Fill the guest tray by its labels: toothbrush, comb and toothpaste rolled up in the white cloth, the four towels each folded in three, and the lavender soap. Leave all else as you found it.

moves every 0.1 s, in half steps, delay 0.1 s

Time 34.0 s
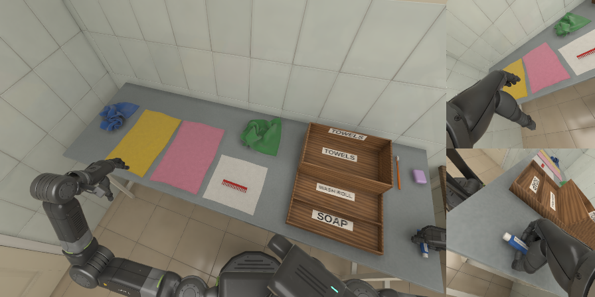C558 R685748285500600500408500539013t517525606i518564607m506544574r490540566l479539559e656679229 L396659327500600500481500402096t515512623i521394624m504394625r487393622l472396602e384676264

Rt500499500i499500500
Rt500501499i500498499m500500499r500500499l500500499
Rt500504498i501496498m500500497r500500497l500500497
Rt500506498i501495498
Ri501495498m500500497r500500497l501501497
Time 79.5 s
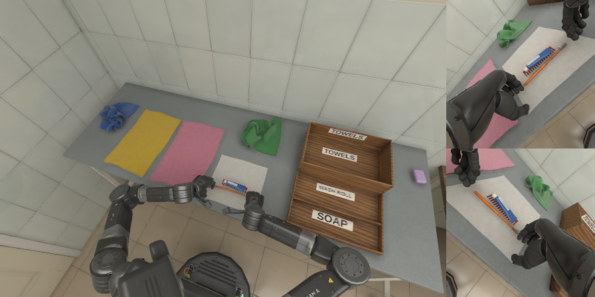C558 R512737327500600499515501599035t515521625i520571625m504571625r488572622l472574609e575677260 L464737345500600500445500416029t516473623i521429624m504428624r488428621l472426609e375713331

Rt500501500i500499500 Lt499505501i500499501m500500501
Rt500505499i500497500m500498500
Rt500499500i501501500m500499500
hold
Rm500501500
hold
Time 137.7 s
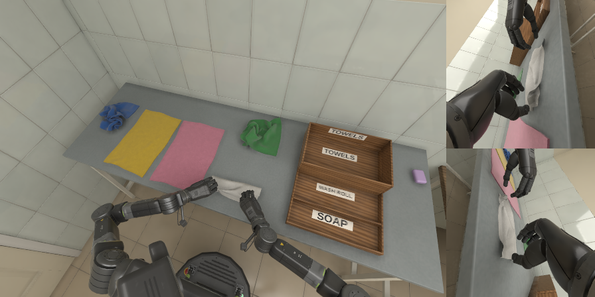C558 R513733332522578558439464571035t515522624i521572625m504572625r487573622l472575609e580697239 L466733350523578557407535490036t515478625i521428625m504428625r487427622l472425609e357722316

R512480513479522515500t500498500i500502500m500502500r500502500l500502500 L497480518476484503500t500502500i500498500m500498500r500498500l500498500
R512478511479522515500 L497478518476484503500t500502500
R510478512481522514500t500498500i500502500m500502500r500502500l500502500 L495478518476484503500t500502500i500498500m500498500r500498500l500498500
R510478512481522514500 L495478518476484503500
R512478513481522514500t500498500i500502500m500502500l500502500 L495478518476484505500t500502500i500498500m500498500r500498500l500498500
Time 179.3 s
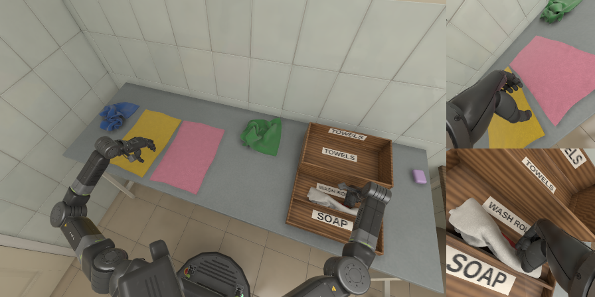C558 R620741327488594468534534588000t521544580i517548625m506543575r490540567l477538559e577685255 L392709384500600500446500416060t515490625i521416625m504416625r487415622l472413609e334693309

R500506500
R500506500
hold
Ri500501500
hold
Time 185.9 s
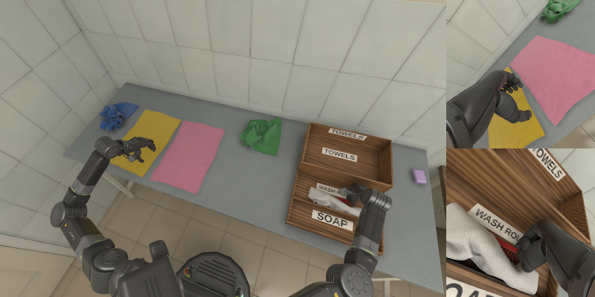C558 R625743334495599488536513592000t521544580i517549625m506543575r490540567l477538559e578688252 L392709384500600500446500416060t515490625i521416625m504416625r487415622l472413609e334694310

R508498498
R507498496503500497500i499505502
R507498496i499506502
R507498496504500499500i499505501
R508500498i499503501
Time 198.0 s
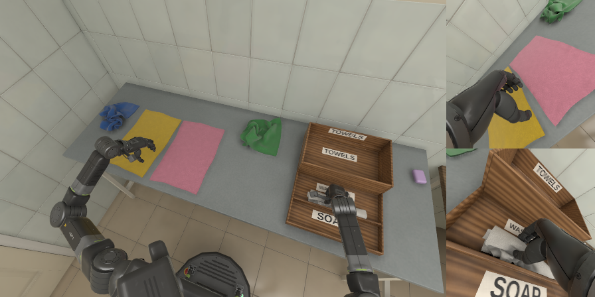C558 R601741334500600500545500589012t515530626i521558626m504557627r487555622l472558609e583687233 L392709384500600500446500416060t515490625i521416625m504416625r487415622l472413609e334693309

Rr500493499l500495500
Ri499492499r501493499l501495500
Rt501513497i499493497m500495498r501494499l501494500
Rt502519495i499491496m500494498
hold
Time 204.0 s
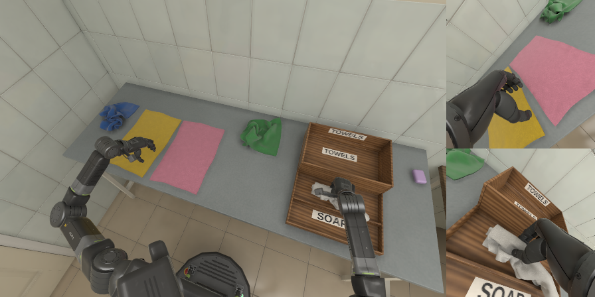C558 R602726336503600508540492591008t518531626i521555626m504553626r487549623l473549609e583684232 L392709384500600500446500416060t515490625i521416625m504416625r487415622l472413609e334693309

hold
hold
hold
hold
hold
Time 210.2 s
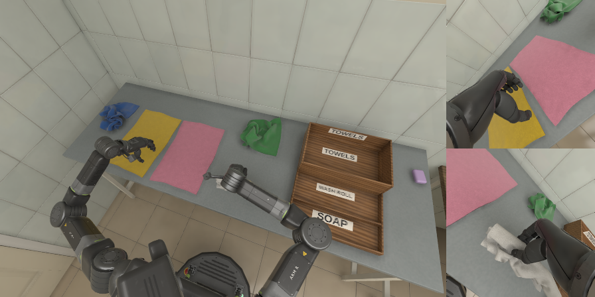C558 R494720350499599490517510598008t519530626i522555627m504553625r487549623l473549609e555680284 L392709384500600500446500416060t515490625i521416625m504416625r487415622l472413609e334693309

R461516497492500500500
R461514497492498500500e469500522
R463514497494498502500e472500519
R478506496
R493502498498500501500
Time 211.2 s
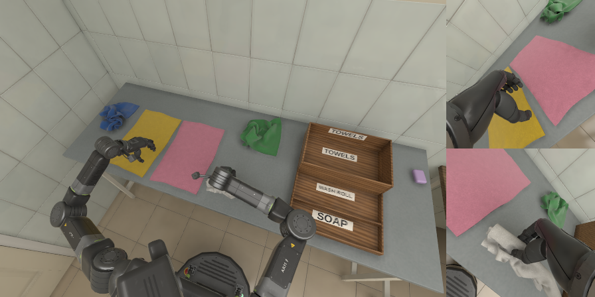C558 R482726350497598483515518597008t519530626i522555627m504553625r487549623l473549609e547681290 L392709384500600500446500416060t515490625i521416625m504416625r487415622l472413609e334693310

hold
hold
hold
hold
hold
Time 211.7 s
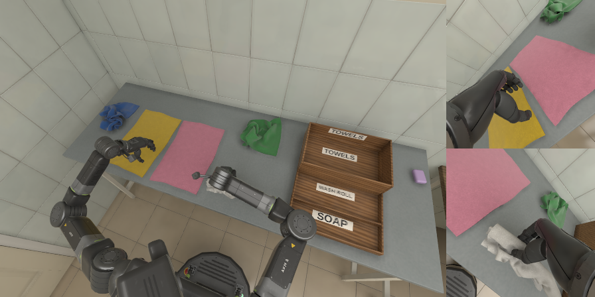C558 R483726350497598483515517597008t519530626i522555627m504553625r487549623l473549609e547681290 L392709384500600500446500416060t515490625i521416625m504416625r487415622l472413609e334693309

hold
hold
hold
hold
Rt498521493
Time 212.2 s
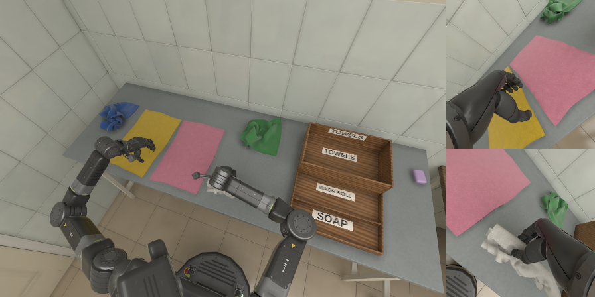C558 R483726350497598483515517597008t519531626i522555627m504553625r487549623l473549609e547681290 L392709384500600500446500416060t515490625i521416625m504416625r487415622l472413609e334693309

hold
hold
hold
hold
hold
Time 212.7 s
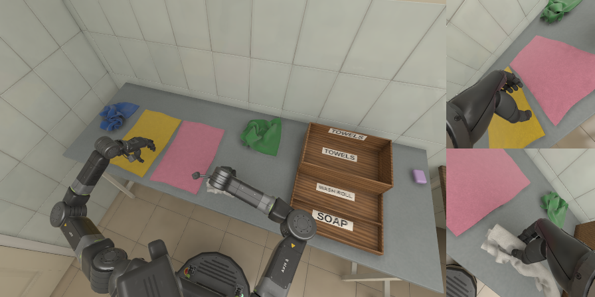C558 R483726350497598483515517597008t518531626i522555627m504553625r487549623l473549609e547681290 L392709384500600500446500416060t515490625i521416625m504416625r487415622l472413609e334693309

hold
hold
hold
hold
hold
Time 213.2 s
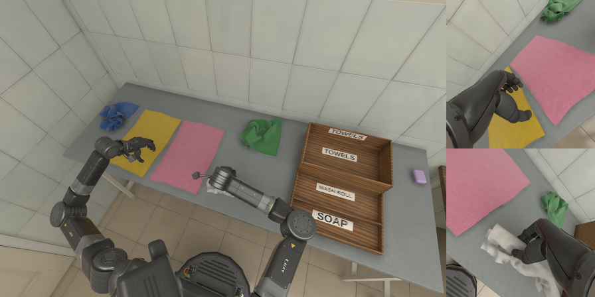C558 R483726350497598483515517597008t518531626i522555627m504553625r487549623l473549609e547681290 L392709384500600500446500416060t515490625i521416625m504416625r487415622l472413609e334693309

hold
hold
hold
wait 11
R501508496
R500518494498500501500
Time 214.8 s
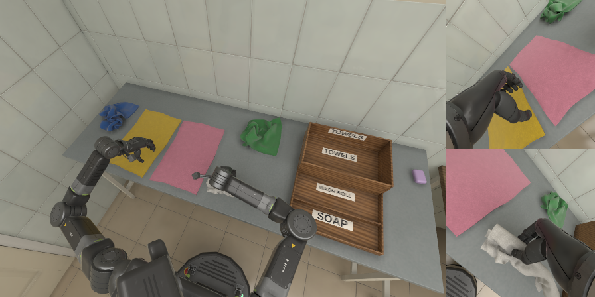C558 R483726350497598483515517597008t518531626i522555627m504553625r487549623l473549609e547682290 L392709384500600500446500416060t515490625i521416625m504416625r487415622l472413609e334693309

R500524492
R500522492498500501500
R500522492498500501500
R500522492498500501500
R500524492498500501500
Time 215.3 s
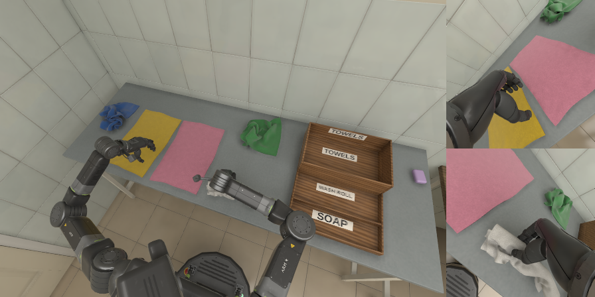C558 R482732349497598481515519597008t518531626i522555627m504553625r487549623l473549609e547686290 L392709384500600500446500416060t515490625i521416625m504416625r487415622l472413609e334693309

R498522494498500501500
R502514499
R504506505
R505504509
R505504509
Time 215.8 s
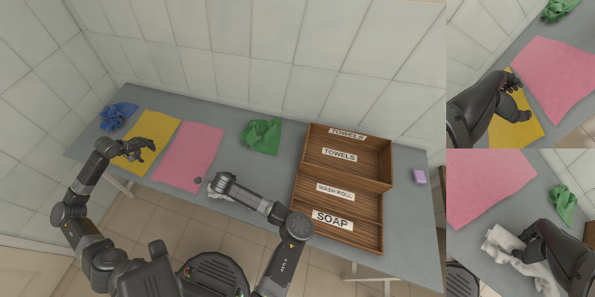C558 R482737349497598480515521597008t518531626i522555627m504553625r487549623l473549609e547688290 L392709384500600500446500416060t515490625i521416625m504416625r487415622l472413609e334693309

R507504508
R507502508
R505502509
R505502509
R504502507
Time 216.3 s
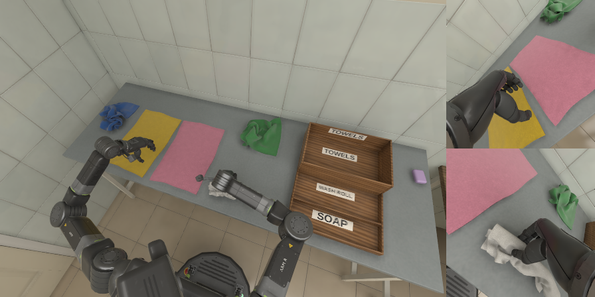C558 R483738352496598480515521597008t518531626i522555627m504553625r487549623l473549609e546688290 L392709384500600500446500416060t515490625i521416625m504416625r487415622l472413609e334693309

R507502508
R507502508502500499500
R505502509506500498500
R505502509508500498500
R505502509508500500500
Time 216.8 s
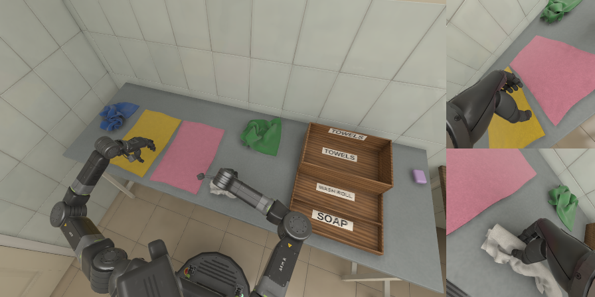C558 R485740355497598481515519597008t518531626i522555627m504553625r487549623l473549609e546689290 L392709384500600500446500416060t515490625i521416625m504416625r487415622l472413609e334693309

R507502508506500500500e502496499
R507502508506500498500
R505500509506500498500
R505500509508500500500
R507500508508500500500
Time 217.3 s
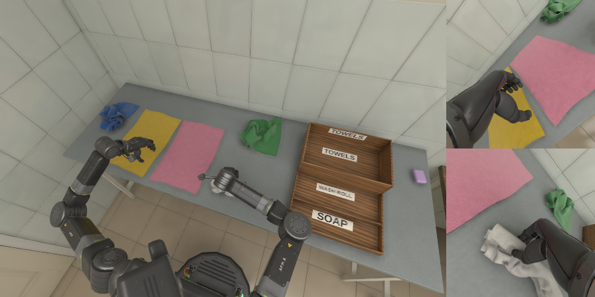C558 R486741358498599487515513598008t518531626i522555627m504553625r487549623l473549609e546689290 L392709384500600500446500416060t515490625i521416625m504416625r487415622l472413609e334693309

R506502506506500500500
hold
hold
hold
hold
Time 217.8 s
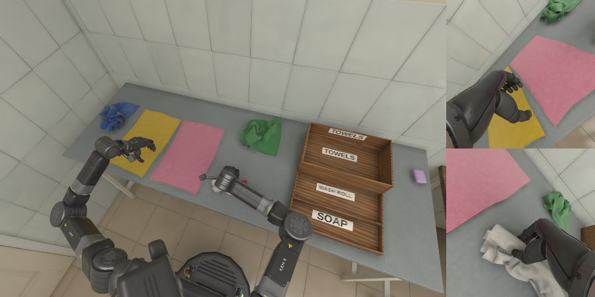C558 R487741360498600491515509598008t518531626i522555627m504553625r487549622l473549609e547690289 L392709384500600500446500416060t515490625i521416625m504416625r487415622l472413609e334693309

Rt498520494i498489496m500495498r500498498
Rt498513496i499497498m500501499r500502499l499505500
R502498499t497504498i500507500m500508500r500510500l499513500
Rt497499499i500509500m500511500r500517501l499516500
Rt497496499i500510500m500510500r501515500l500510500
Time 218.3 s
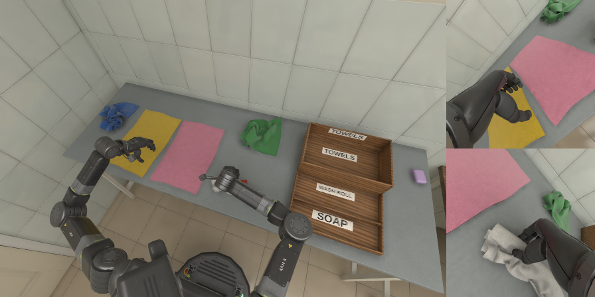C558 R487741360498600491515509598009t518533625i521558627m504556625r487552622l472553609e547690289 L392709384500600500446500416060t515490625i521416625m504416625r487415622l472413609e334693309

Ri500505498m500505500r501508499l500507500
Ri500501499r500501499l501504500
Rl501503500
Rt500497500i500502500m500502500r500502500l501504500
R499498498502500499500l500503500
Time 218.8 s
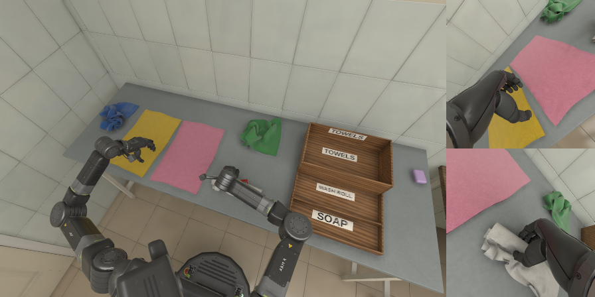C558 R487741360498600491515509598022t515528624i521565626m504565625r487566622l473567609e547690289 L392709384500600500446500416060t515490625i521416625m504416625r487415622l472413609e334693309

Rt500496501i500504500m500504500r500505500l500505500
R501498496502500499500t500496500i500504500m500504500l500504500
Rt500496500i500504500m500505500r500504500l500504500
R501496497502500499500t500495500i500504500m500505500r500504500l500504500
R501496497m500503500
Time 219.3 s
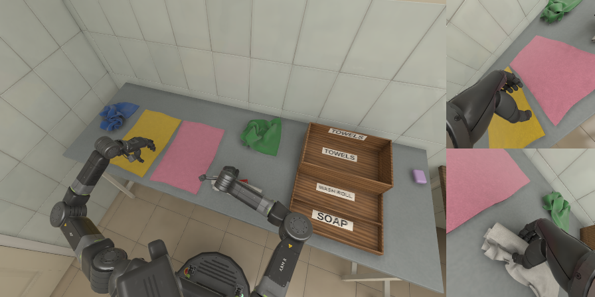C558 R487741360499600493515508599034t514522624i521571625m504572625r488572622l473574609e547690289 L392709384500600500446500416060t515490625i521416625m504416625r487415622l472413609e334693309

R501496497504500499500t501495500i500505500m500505500r500505500l500505500
Rm500503500
R501498497503500501500t500494500i500506500m500506500r500506500l500506500
R501496497t500497500i500503500m500503500r500503500l500503500
R501488497502500499500t500496500i500504500m500504500r500504500l500504500
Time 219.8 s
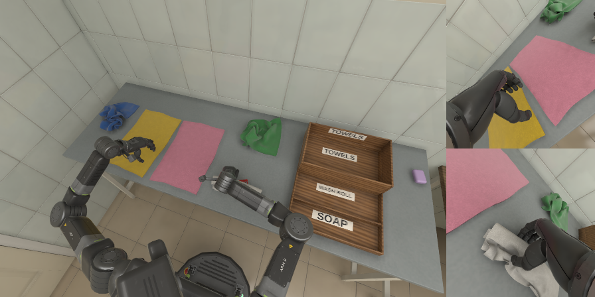C558 R487741360499600495515505599047t515516624i521578625m504578625r488579622l472581610e547690289 L392709384500600500446500416060t515490625i521416625m504416625r487415622l472413609e334693309

R503482495504500499500t500497500
R503480495t500497500i500503500m500502500r500503500l500503500
R503480497502500499500t500497500i500502500m500502500l500502500
R503478497504500499500m500502500r500502500
R505480496t500498500i500502500m500503500r500502500l500502500
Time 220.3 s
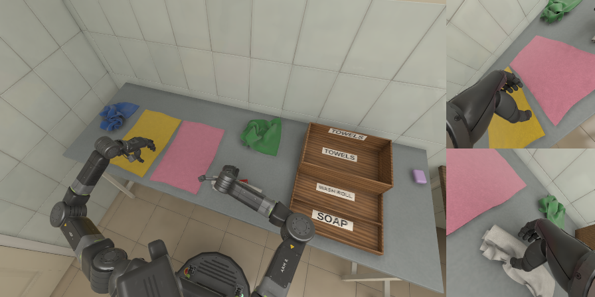C558 R487737360500600497515503599055t515512624i521582625m504582625r487582622l472584610e548688289 L392709384500600500446500416060t515490625i521416625m504416625r487415622l472413609e334693309

R505480496m500502500
R503480497503500501500t500498500i500502500m500502500r500502500l500502500
R501480496504500501500
R510480493
R533478485502498499500
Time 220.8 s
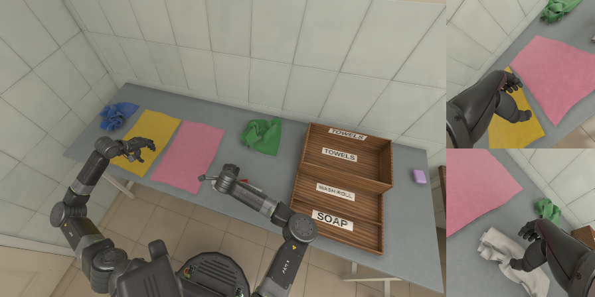C558 R488732359500600500515500599059t515510624i521584625m504584625r487584622l472587609e549687288 L392709384500600500446500416060t515490625i521416625m504416625r487415622l472413609e334693309

R554478477500494500500e544484467
R561478473500492500500e550482459
R559480473500494500500
R557478474500494500500
R557478474500494500500
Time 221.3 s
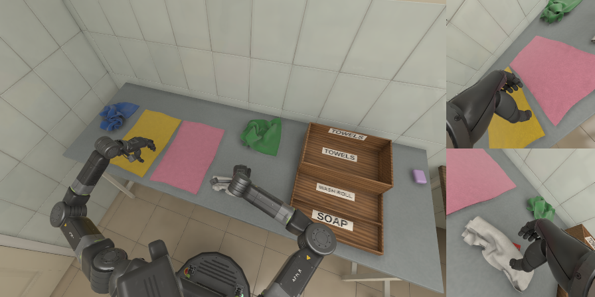C558 R503727353500600500510500600059t515510624i521584625m504584625r487585622l472587609e562683277 L392709384500600500446500416060t515490625i521416625m504416625r487415622l472413609e334693309

R559478475500494500500
R559478475500494500500
R559480473500494500500
R559478473500494500500e531486453
R559478475500494500500e531484451
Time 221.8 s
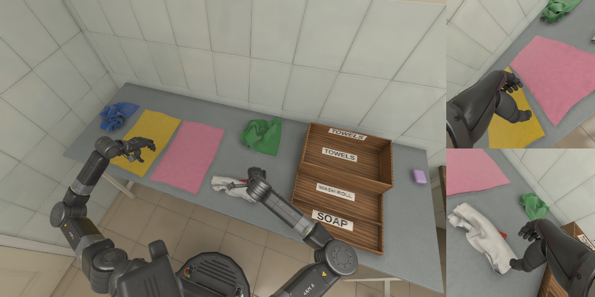C558 R519721347500600500504500600059t515510624i521584625m504584625r487585622l472587609e572681264 L392709384500600500446500416060t515490625i521416625m504416625r487415622l472413609e334693309

R550482478500494500500
R529490487
hold
hold
R499498498
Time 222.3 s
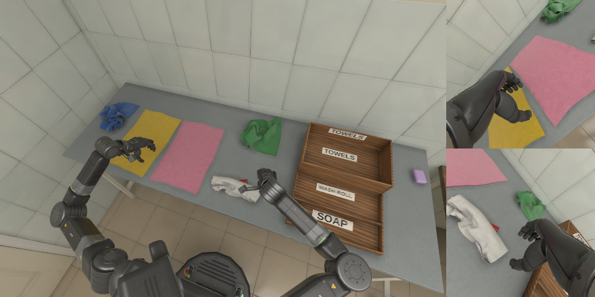C558 R525719345500600500501500600059t515510624i521584625m504584625r487585622l472587609e575680259 L392709384500600500446500416060t515490625i521416625m504416625r487415622l472413609e334693309

hold
hold
Rt510505501i500508499m500503500
Rt537524497i501524496m500515501r500508500l500502499
Rt554548482i503541486m500539497r498523499l496511496
Rt545567464i505548476m500556484r497541491l493521490
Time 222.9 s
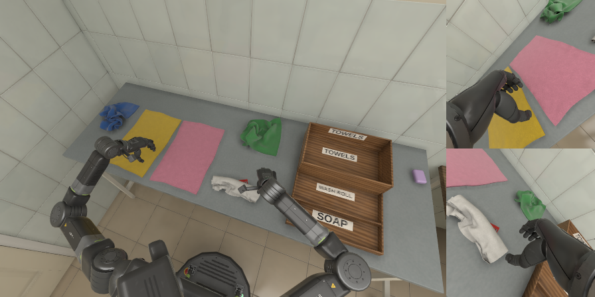C558 R525719345500600500502500600060t538521625i522599624m504593626r487589622l472588609e575679259 L392709384500600500446500416060t515490625i521416625m504416625r487415622l472413609e334693309

Rt509572454i504532481m501547481r496544483l490527483
Rt486553464m501527484r497531483l492524482
Rt487524484i501505494m501509492
Rt491505499i498497503m500500499r499508492l498506494
Rt497489509i492471520m499473515r500488508l499499500
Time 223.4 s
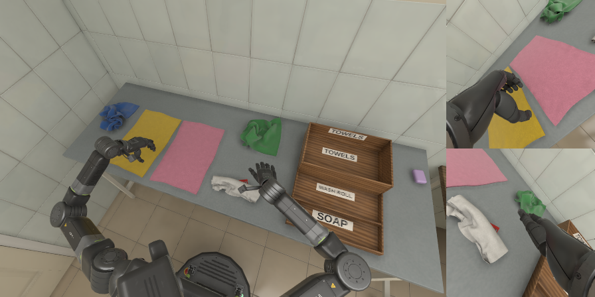C558 R525719345500600500502500600028t560601576i526639601m505648607r483639603l461621588e575679259 L392709384500600500446500416060t515490625i521416625m504416625r487415622l472413609e334693309

Rt490475512i490437528m499421511r503439515l503468516
Rt480462509i493418518m501402475r506405488l512430504
Rt468455497i498436504m503427455r507419456l516424474
Rt474468492i501466496r504460450l512451457
Rt483480493l507485470
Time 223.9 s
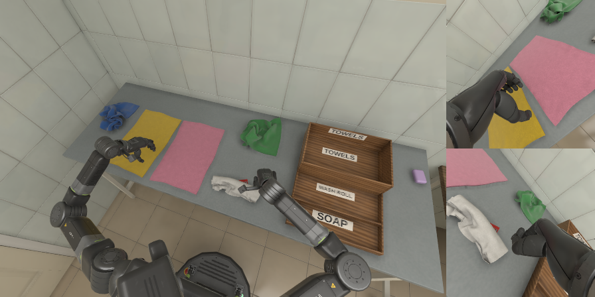C558 R525719345500600500502500600000t530553584i517551626m506544582r490540576l475539573e575679259 L392709384500600500446500416060t515490625i521416625m504416625r487415622l472413609e334693309

Rt493493497m500499493l503499488
Rt498498499i500498500r500500496l501500496 L503498497
R497504505500490500500t498498499 L528500489500502500500
R492510513500476500500 L563506480t500501500i500499500
R489514518500470500500t499498500i500499500l500500499 L583508476500502500500
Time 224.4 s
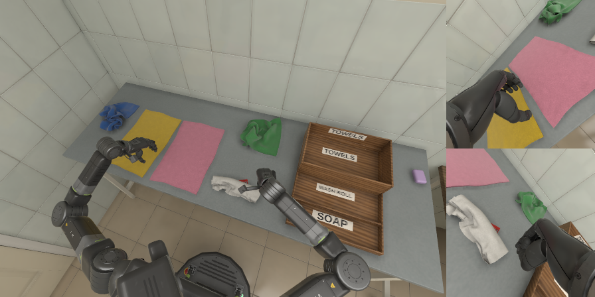C558 R524720346500600500493500600000t521545580i517549625m506543575r490540566l478539560e575680260 L398710382500600500445500416060t515490625i521416625m504416625r487415622l472413609e336695312

R489512520501470502500 L587508475500502500500
R488512521501468502500 L586508473502502499500
R488512521500468500500 L585510471502504499500r500499500
R487512519500468500500 L583508472
R489512518502470499500 L582508474500502500500
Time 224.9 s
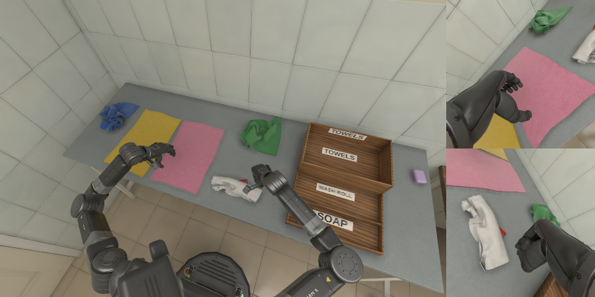C558 R521724352500600499468501595000t521544580i517548625m506543575r490540566l478539560e573683263 L419713377500600501443501418061t515491625i521415625m504416625r487415622l472413609e345701319

R489514520502470499500 L585510476500502500500
R488514521501468502500 L584510474500502500500t500501500m500499500l500499500
R488512521501468502500 L584508474500502500500
R487512519500470500500 L582510474500504500500
R488512514500472500500e481506525 L571516478
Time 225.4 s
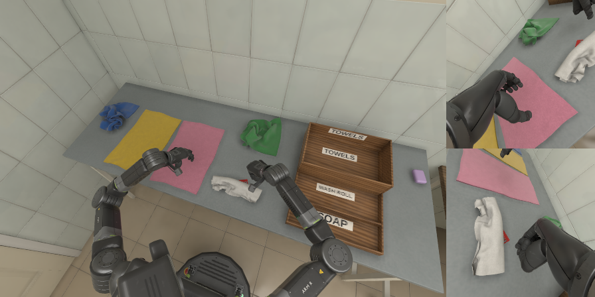C558 R517728358500600499440500580000t521544580i517548625m506543575r490540566l478539560e568687270 L443717370500600500441500419062t515492625i521415625m504415625r487415622l472412609e364707329

R486514509500472500500 L555522483
R487514504502474499500 L544524486
R484514503502474499500 L541526485
R486514502500474500500 L541526485
R487514504500474500500 L544526486
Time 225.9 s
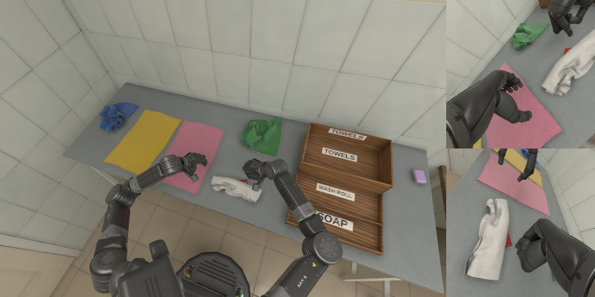C558 R514732360500600500423500564000t521544580i517548625m506543575r490540566l478539560e564689274 L455723367500600500441500419062t515492625i521415625m504415625r487415622l472412609e372711331

R487514504500474500500 L544526486
R485514505500474500500 L542526487
R484514503500474500500 L542526487
R486514502500474500500 L541524485
R490508501500482500500 L528516489
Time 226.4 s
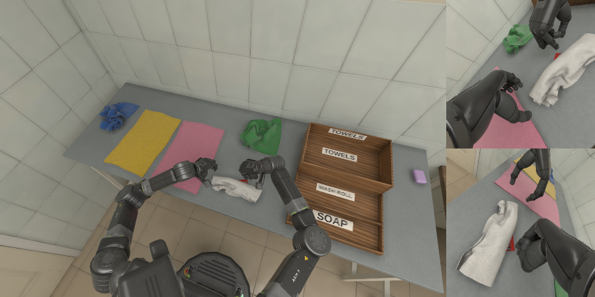C558 R510737361500600499409500542000t521544580i517548625m506543575r490540566l478539560e557693281 L468731363500600500441500419062t515492625i521415625m504415625r487415622l472412609e383716331

L511504495
R499498498 L501498497
hold
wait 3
R500500500
hold
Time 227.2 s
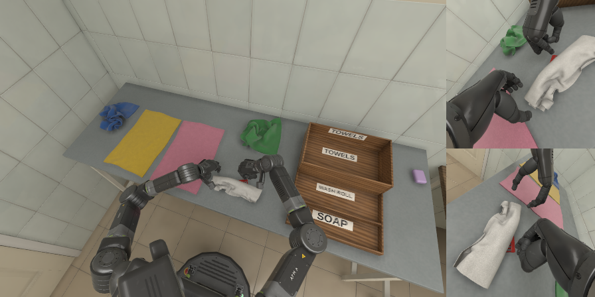C558 R509738362500600499408500539000t521544580i517548625m506543575r490540566l478539560e556693282 L469732363500600500441500419062t515492625i521415625m504415625r487415622l472412609e384717331

hold
hold
R499504498 L501510497l500501500
R498510501 L505520496
R498512501 L507526496t500499500m500501500e499508496
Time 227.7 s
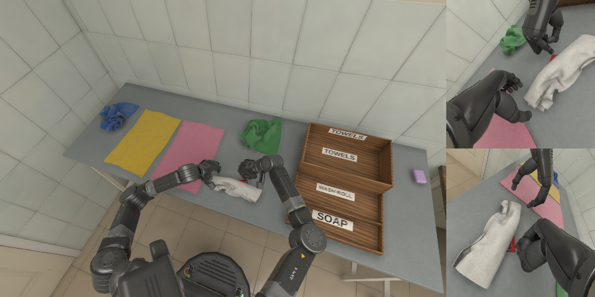C558 R509739362500600499408500539000t521544580i517548625m506543575r490540566l478539560e555693282 L470733363500600500441500419062t515492625i521415625m504415625r487415622l472412609e384717331

R501510502 L507526496t501500500m501500500r500501500
R501512502 L505526496t501496500i500503500m500501500
R498510501 L505524496t500499500i500501500
R499508498 L504516499
R499506498 L501508497i500499500
